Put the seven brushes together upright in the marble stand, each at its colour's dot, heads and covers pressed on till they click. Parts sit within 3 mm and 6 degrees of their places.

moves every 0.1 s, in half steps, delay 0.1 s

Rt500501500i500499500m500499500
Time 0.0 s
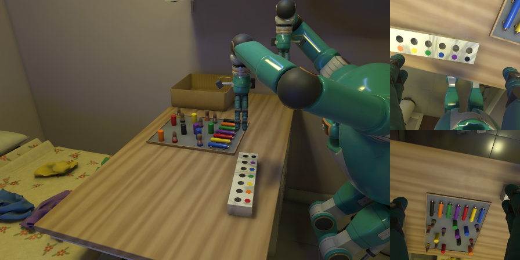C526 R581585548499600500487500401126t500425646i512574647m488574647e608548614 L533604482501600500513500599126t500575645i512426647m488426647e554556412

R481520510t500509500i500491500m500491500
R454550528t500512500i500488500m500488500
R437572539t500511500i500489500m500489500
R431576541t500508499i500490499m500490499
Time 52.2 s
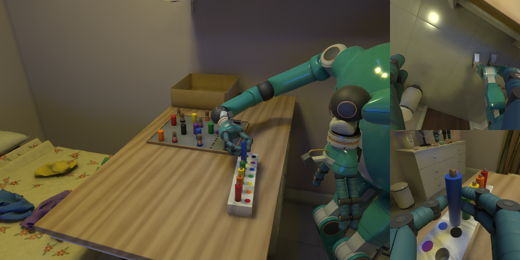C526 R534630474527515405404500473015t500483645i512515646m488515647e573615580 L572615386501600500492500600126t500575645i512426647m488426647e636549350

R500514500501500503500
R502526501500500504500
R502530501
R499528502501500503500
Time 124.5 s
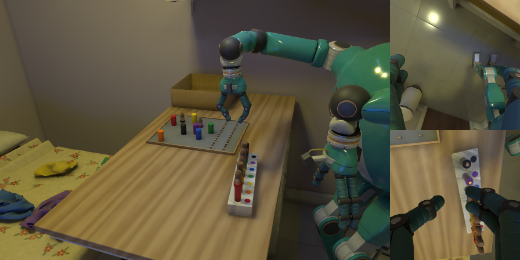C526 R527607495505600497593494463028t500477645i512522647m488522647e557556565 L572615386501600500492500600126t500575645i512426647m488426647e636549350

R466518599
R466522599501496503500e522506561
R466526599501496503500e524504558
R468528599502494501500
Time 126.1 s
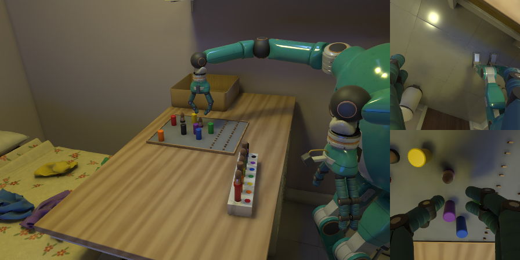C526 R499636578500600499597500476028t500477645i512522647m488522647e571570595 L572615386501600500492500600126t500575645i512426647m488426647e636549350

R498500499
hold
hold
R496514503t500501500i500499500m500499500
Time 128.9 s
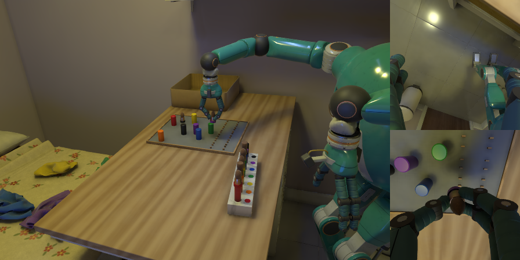C526 R513628542502600500597498476009t500487644i512513646m488512646e568565591 L572615386501600500492500600126t500575645i512426647m488426647e636549350

R539476401e476490460
R540476403499500497500e476492456
R538476402497500496500e476490451
R539478401
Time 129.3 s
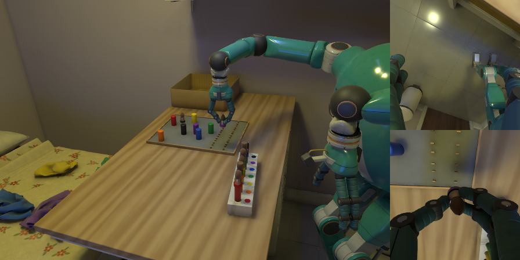C526 R521623520504600499597496476009t500487644i512513646m488512646e563563583 L572615386501600500492500600126t500575645i512426647m488426647e636549350

R541480402499500497500
R539476401499500497500
R539476401
R541476402499500497500e483484425
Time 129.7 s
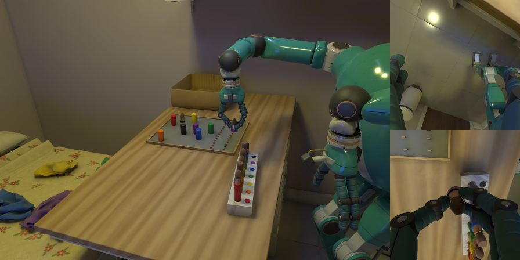C526 R530618499506600499597494476009t500487644i512513646m488512646e558562569 L572615386501600500492500600126t500575645i512426647m488426647e636549350

R538478407
R523488444
R508496481498500499500
hold
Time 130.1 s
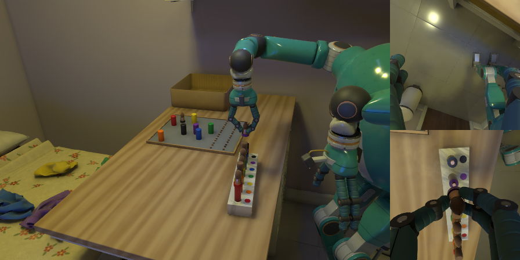C526 R537614483507600499597493476009t500487644i512513646m488512646e555559555 L572615386501600500492500600126t500575645i512426647m488426647e636549350

hold
hold
hold
R500526500
R501552498
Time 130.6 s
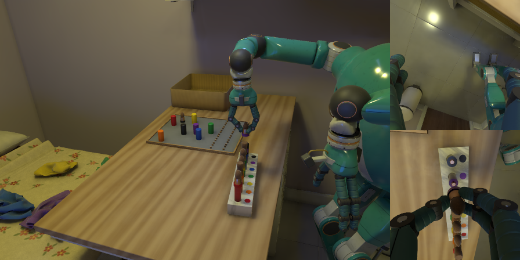C526 R537615483507600498597493476009t500487644i512513646m488512646e555560555 L572615386501600500492500600126t500575645i512426647m488426647e636549350

R503558499
R500546500
R500534500
R500524500499500502500
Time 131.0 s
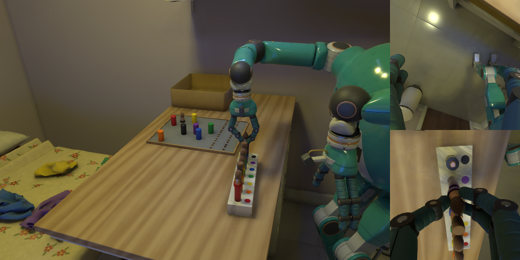C526 R537625483507600498597492476009t500487644i512513646m488512646e554565556 L572615386501600500492500600126t500575645i512426647m488426647e636549350

R500520500
R499526502e500508500
R499532502e499510497
R499536502e498514499
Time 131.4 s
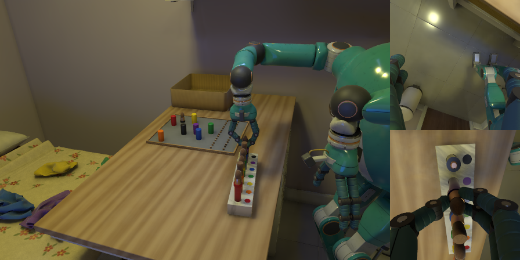C526 R537629483506600497597493476008t500487644i512513646m488512646e554567556 L572615386500600500492500600126t500575645i512426647m488426647e636549350

R501532503501500498500
hold
hold
hold
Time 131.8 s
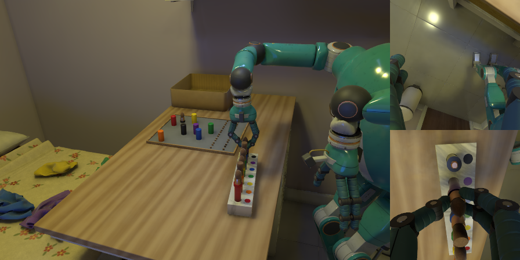C526 R537629483506600496597493476008t500488643i512513645m488512646e554567556 L572615386501600500492500600126t500575645i512426647m488426647e636549350

R503524504t500517492i500485495m500485494
R501516503t500499500i500499500m500499500
R501510503t500499500i500501500m500501500
R501504503t500498500i500502500m500502500
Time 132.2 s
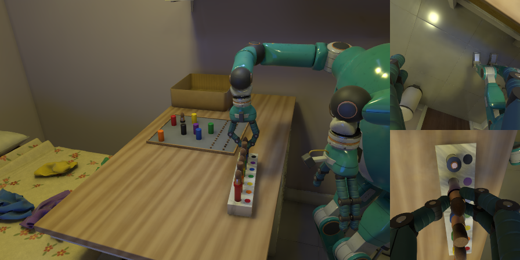C526 R537629483507600497597493476012t500485644i512514646m488514646e554567556 L572615386501600500492500600126t500575645i512426647m488426647e636550350

R501502503t500497500i500503500m500503500
Rt500495500i500505500m500506500
Rt500493501i500506500m500507500
Rt500495502i500505501
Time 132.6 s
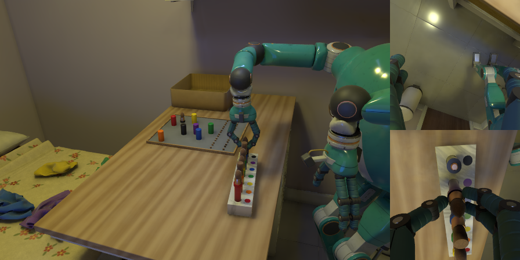C526 R537629483507600497597493476020t500481644i512518646m488518646e554567556 L572615386501600500492500600126t500575645i512426647m488426647e636550350

Ri500502501m500503501
R500494500i500501501
R500458500
R498426504500502500500
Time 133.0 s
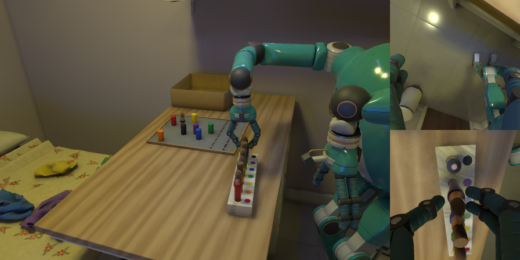C526 R537628483507600497597493476028t500477646i512522647m488522647e554567556 L572615386501600500492500600126t500575645i512426647m488426647e636549350

R484436530499510502500t500499500
R467468562498520504500
R455496585496526507500e519492576
R451512594496528507500e525496581
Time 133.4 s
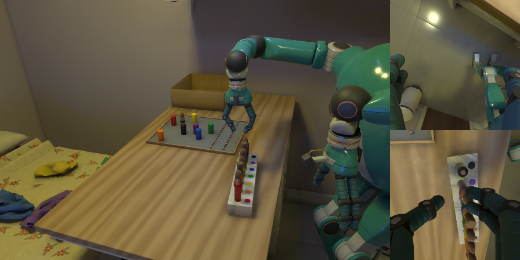C526 R532617492504600495594495466028t500477646i512522647m488522647e556561562 L572615386501600500492500600126t500575645i512426647m488426647e636549350

R451520596496530507500
R451520596496530507500
R451522596496530507500
R450518596495530509500
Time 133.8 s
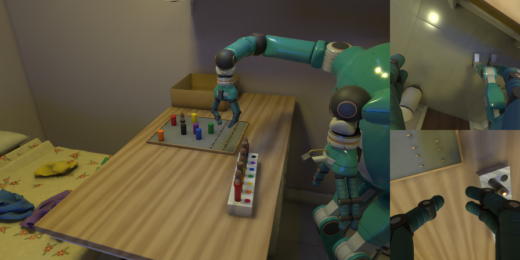C526 R520621516497600492583498444029t500476646i512522647m488522647e563563582 L572615386501600500492500600126t500575645i512426647m488426647e636549350

R451518594497530510500
R451518594498530508500e529502544
R451520594496530507500e527500539
R450520596496530507500
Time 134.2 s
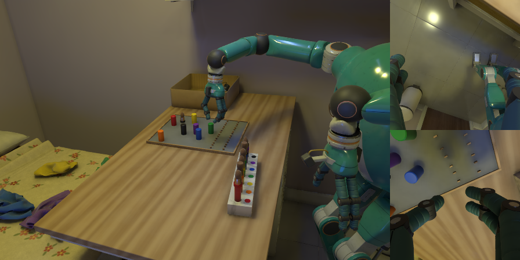C526 R510624534489599491570501429029t500476646i512522647m488522647e568564590 L572615386501600500492500600126t500575645i512426647m488426647e636549350

R451520596496530507500
R452518595495530509500
R452520595497530510500
R451520594498530508500
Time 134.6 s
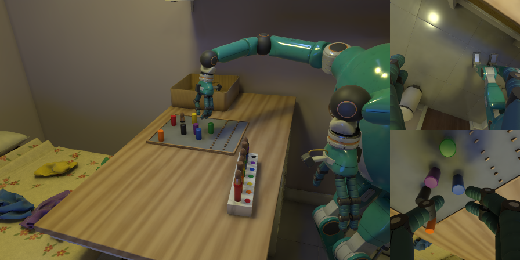C526 R499628554482598490552501415029t500476646i512522647m488522647e573566597 L572615386501600500492500600126t500575645i512426647m488426647e636549350

R451518594496530507500e505510507
R451520594495530509500e503508504
R452518592497530510500
R452518592498530508500
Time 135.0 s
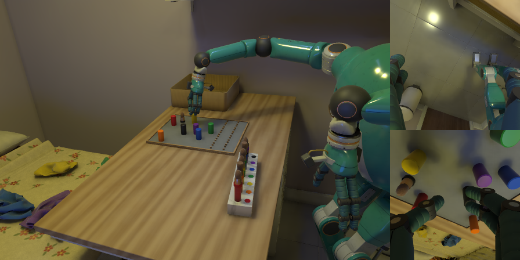C526 R487632575474596492532501405029t500476646i512522647m488522647e574568599 L572615386501600500492500600126t500575645i512426647m488426647e636550350

R452522595498530508500
R454518587498528508500
R472512553497516505500
R491504518499506502500
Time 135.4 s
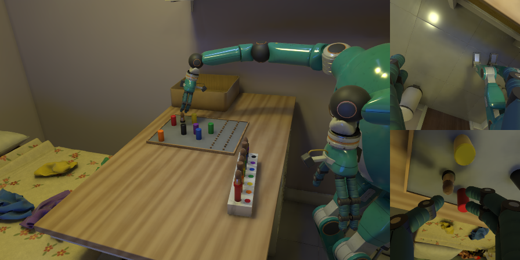C526 R477636594468595496511500401029t500476646i512522647m488522647e571573595 L572615386501600500492500600126t500575645i512426647m488426647e636549350

hold
R501498498502500501500
hold
R500500500
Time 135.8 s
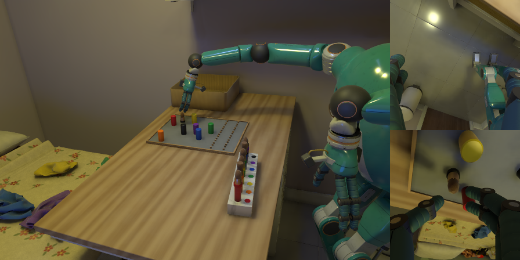C526 R477636595467595497510500401029t500476646i512522647m488522647e570574595 L572615386501600500492500600126t500575645i512426647m488426647e636549350

R500504500t500501500i500499500m500499500
R496524503t500505499i500496499m500496499
R494546503t500501500i500499500m500499500
R496558503t500501500m500499500
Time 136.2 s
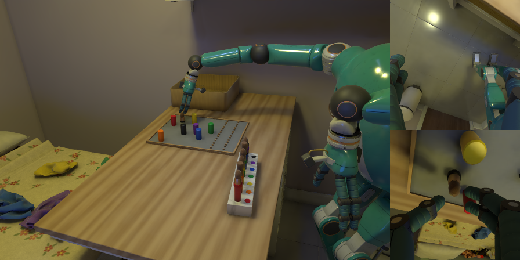C526 R476641596468595497510500401024t500479645i512520646m488520646e569577593 L572615386501600500492500600126t500575645i512426647m488426647e636549350

R499554502
R501534503
R500512500
hold
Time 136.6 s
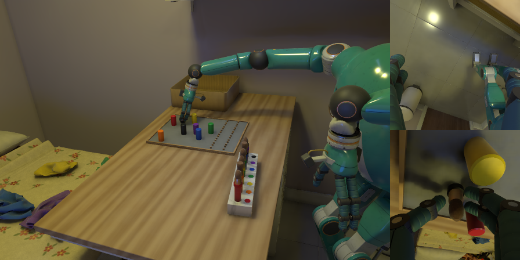C526 R476649596468595497510500401025t500479645i512520647m488520647e568581592 L572615386501600500492500600126t500575645i512426647m488426647e636549350

hold
Rt500504500i500496500m500496500
R500502500t500505500i500495500m500495500
Rt500505500i500495500m500495500
R500494500t500505500i500495500m500495500
R501460498t500505500i500495500m500495500
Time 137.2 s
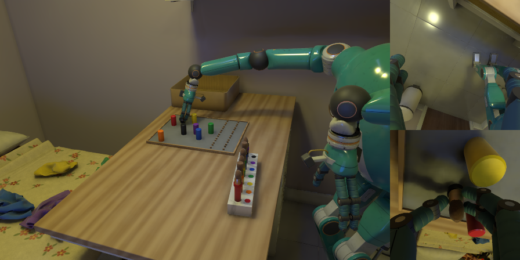C526 R476649596467595497510500401016t500483645i512516647m488516647e568581592 L572615386501600500492500600126t500575645i512426647m488426647e636549350

R505428491500498500500t500499500i500497500m500499500e513454518
R523430465498490499500t500514494i500490496m500489496e522448532
R542448434499482497500t500527485i500480490m500480490
R553466417500478496500t500533480i500475487m500474487
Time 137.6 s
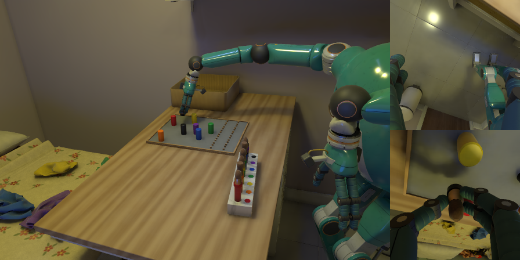C526 R478638592467594495513500401013t500484646i512514647m488514647e571574596 L572615386501600500492500600126t500575645i512426647m488426647e636549350

R555474409497478496500i500475487m500475487
R556480407497476496500t500532480i500473486m500473486
R556480407497476496500m500472485
R556480407497476496500i500472485e510480507
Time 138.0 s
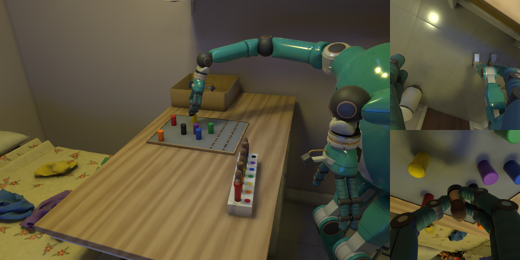C526 R490632573471595490530499405009t500487644i512513646m488513646e577568603 L572615386501600500492500600126t500575645i512426647m488426647e636549350

R556480407497476496500
R557480408497476496500
R556478407497476496500
R556480407498476495500
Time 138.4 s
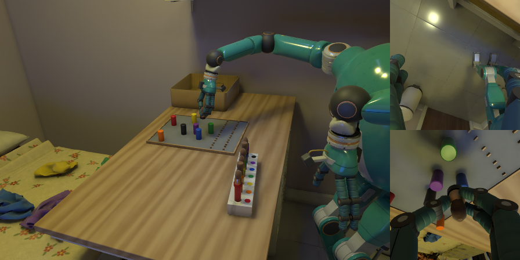C526 R505627550476596483548497412009t500487644i512513646m488513646e579564603 L572615386501600500492500600126t500575645i512426647m488426647e636549350

R557480405498476495500
R556480407497476496500e482488479
R556480407497476496500
R557480405497476496500
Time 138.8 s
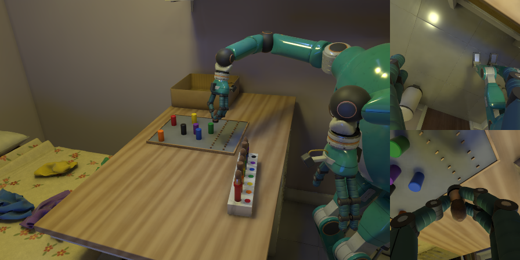C526 R517622530482596478563494423009t500487644i512513646m488513646e575562599 L572615386501600500492500600126t500575645i512426647m488426647e636549350

R556482407497476496500
R556480407497476496500
R557478405497476496500e466492453
R557480405497476496500e465490446
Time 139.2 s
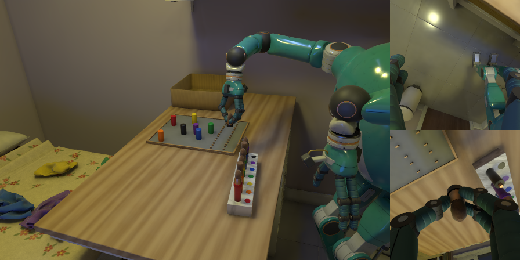C526 R529618512488596475574492434009t500487644i512513646m488513646e570562593 L572615386501600500492500600126t500575645i512426647m488426647e636549350

R553482413497478496500e469490447
R532486447499486497500e480496465
R511496483
hold
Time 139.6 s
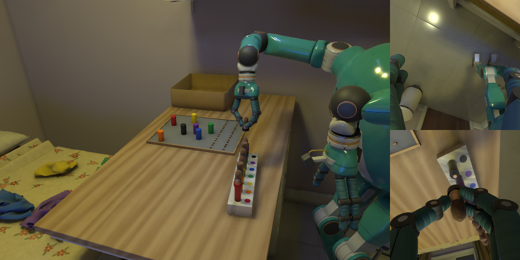C526 R539615495494596473583490446009t500487644i512513646m488513646e563561582 L572615386501600500492500600126t500575645i512426647m488426647e636549350

hold
R501528498503500499500
R502552496506500501500
R501558498
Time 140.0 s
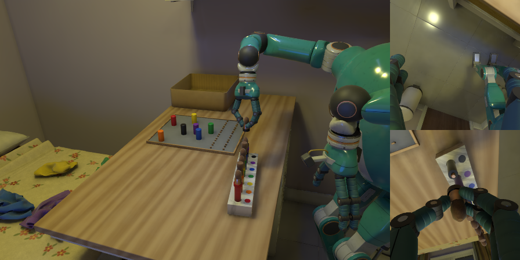C526 R540617494494596473583490446009t500487644i512513646m488513646e563562582 L572615386501600500492500600126t500575645i512426647m488426647e636549350

R502548501
R502534501
R500524500
R500522500
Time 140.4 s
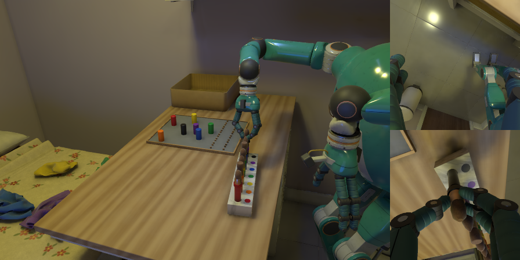C526 R540627494494597475583491446009t500487644i512513646m488513646e562567581 L572615386501600500492500600126t500575645i512426647m488426647e636549350

R499528502
R501534503
R501534503t500532480i500473486
R501536503
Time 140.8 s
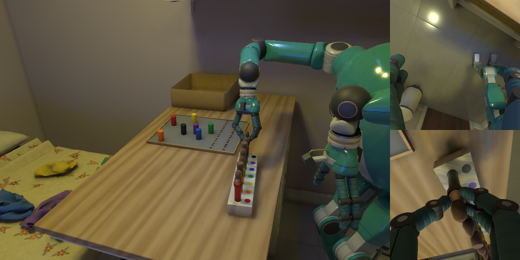C526 R540629494493596474584491446009t500487644i512513646m488513646e562568581 L572615386501600500492500600126t500575645i512426647m488426647e636549350

hold
hold
hold
R500528504t500525486i500479491m500478490e497502496
R500520504t500509497i500492498m500492498
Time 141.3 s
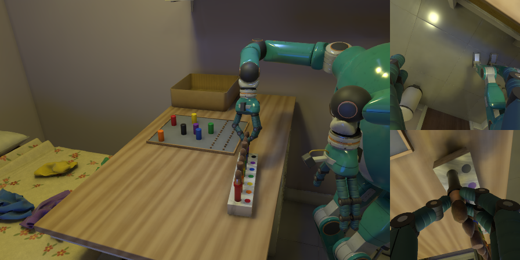C526 R540629494493596473584491446009t500488643i512514645m488513646e562568581 L572615386501600500492500600126t500575645i512426647m488426647e636549350

R501512503t500499500i500501500m500501500
R500504500t500498500i500502500m500501500
R500502500t500497500i500503500m500502500
Rt500496500i500503500m500503500
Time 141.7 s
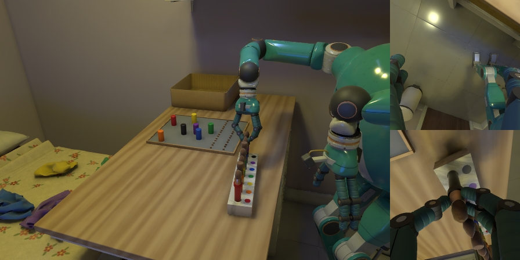C526 R540629494494597475583491446013t500486644i512516646m488516647e562567581 L572615386501600500492500600126t500575645i512426647m488426647e636550350

Rt500494501i500505501m500506500
Rt500494501i500505501m500506500
Rt500496501i500503501m500503500
R500494500t500495501i500504500m500503500
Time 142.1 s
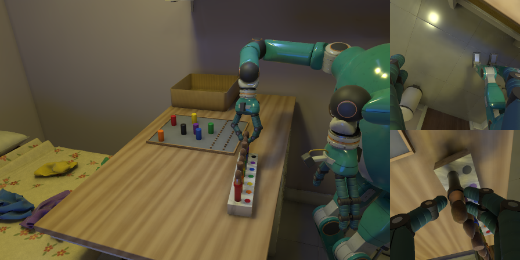C526 R540629494494597475583491446025t500479645i512521646m488521647e562567581 L572615386501600500492500600126t500575645i512426647m488426647e636550350

R500458500i500503500
R497426505500502500500m500502500
R477438531501510503500
R456470558501520503500
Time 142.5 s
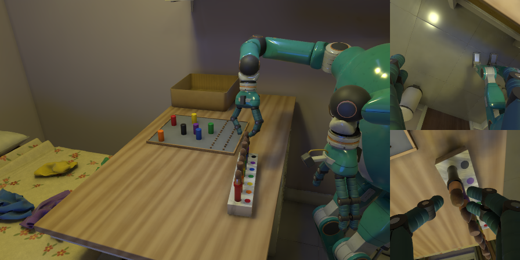C526 R540621495493597475583491445031t500476645i512524646m488523647e562563581 L572615386501600500492500600126t500575645i512426647m488426647e636550350

R441500577500526504500
R433516584499528506500e531500548
R432522586499528506500e530502543
R434522587501528507500e528502537
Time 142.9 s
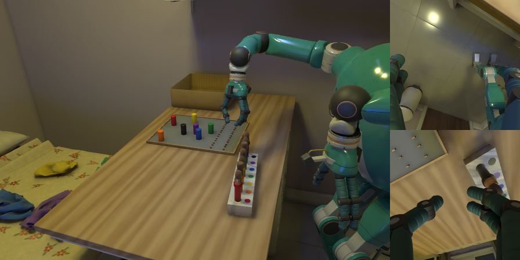C526 R526619512485596477571494429032t500475645i512524646m488524647e569562593 L572615386501600500492500600126t500575645i512426647m488426647e636549350

R434524587502528505500
R435520585499528506500
R435524585501528507500
R435522585501530507500
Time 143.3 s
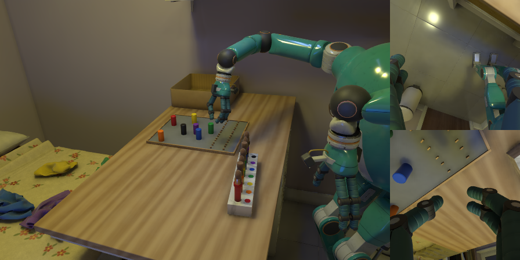C526 R513623529477595480557496418032t500475645i512524646m488524647e573563597 L572615386501600500492500600126t500575645i512426647m488426647e636549350

R435522585502530505500
R435522585501528507500
R434522583501528507500
R433522584499528506500e494508495
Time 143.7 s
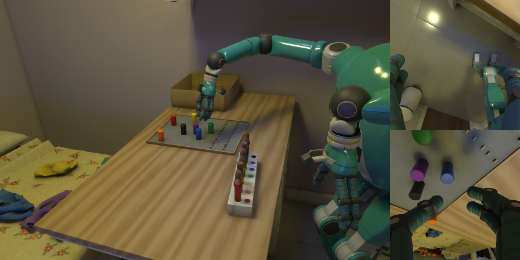C526 R498628547469594486537499407032t500475645i512524646m488524647e575566600 L572615386501600500492500600126t500575645i512426647m488426647e636549350

R433520584499528506500
R435520585501528507500
R436522584501530507500
R436522584501530507500
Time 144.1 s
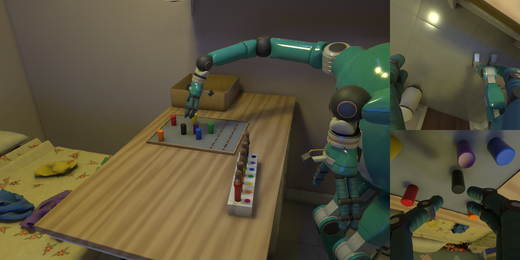C526 R483632566463593493517499401032t500475645i512524646m488524647e573569598 L572615386501600500492500600126t500575645i512426647m488426647e636549350

R434522583501528507500
R437520577501526507500
R462512546502516505500
R488504514502506501500
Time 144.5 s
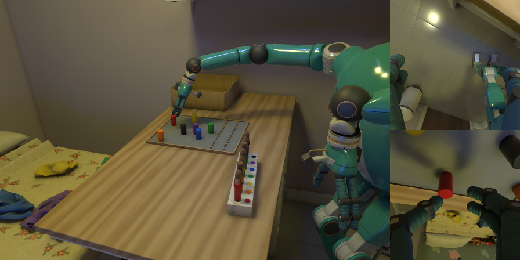C526 R468637585458591501496499400032t500475645i512524646m488524647e566575589 L572615386501600500492500600126t500575645i512426647m488426647e636549350

hold
hold
R496518503m500499500
R495536504t500504499i500497499m500497499
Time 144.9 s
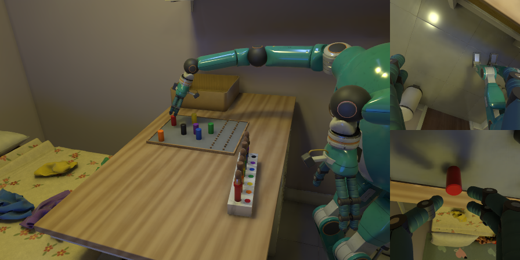C526 R467637587458591503493500400032t500475645i512524646m488524647e565576587 L572615386501600500492500600126t500575645i512426647m488426647e636549350

R496544503t500501500i500498500m500499500
R497540501t500504499i500497500m500496499
R500526500t500499501i500500501m500500501
hold
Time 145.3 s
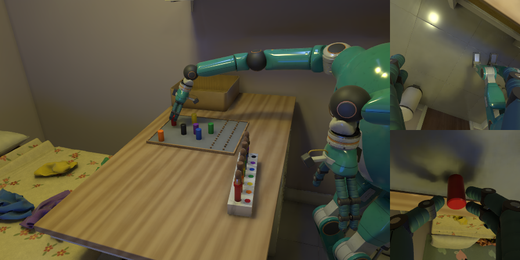C526 R466645587458591503493500400028t500477645i512522646m488522646e564581585 L572615386501600500492500600126t500575645i512426647m488426647e636549350

Rm500501500
hold
Rt500505500i500495500m500495500
R500502500t500506500m500495500
Rt500506500i500494500m500495500
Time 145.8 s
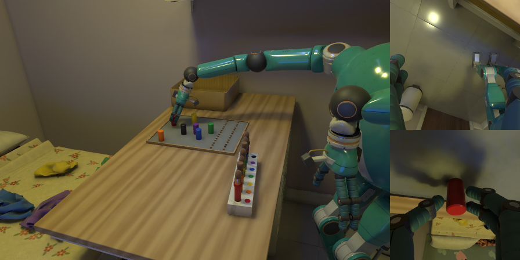C526 R466646587458591503493500400027t500477646i512522647m488521647e564582585 L572615386501600500492500600126t500575645i512426647m488426647e636549350

Ri500494500m500495500
R500494500t500508497i500495498m500495498
R501464498t500521490i500485494m500484494
R503430490500498500500t500533481i500476488m500476488e508456520
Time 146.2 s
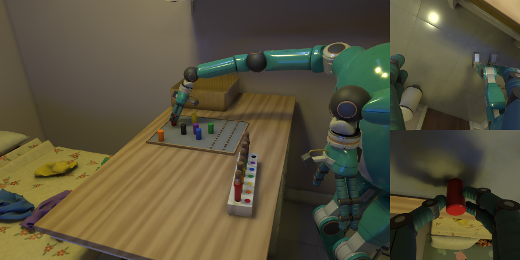C526 R466645587458591503493500400019t500481646i512517647m488517647e564580586 L572615386501600500492500600126t500575645i512426647m488426647e636549350

R512430459500492500500t500532481i500475488m500475488e514450525
R527450428498488499500t500532481i500473487m500473487
R532468409498486499500t500533481i500472486
R538480402499484497500t500533480m500472486
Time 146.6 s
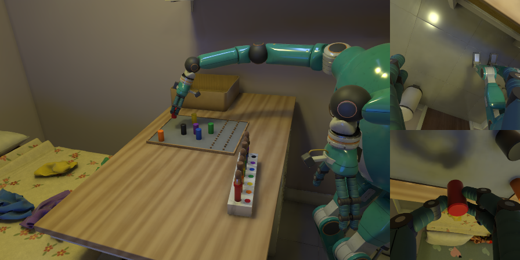C526 R469633579458591501498500400015t500484644i512517647m488516646e567573590 L572615386501600500492500600126t500575645i512426647m488426647e636549350

R537484400499482497500
R536484397497482496500i500471485
R538484398497484496500e494484490
R538484398499484497500e493484487
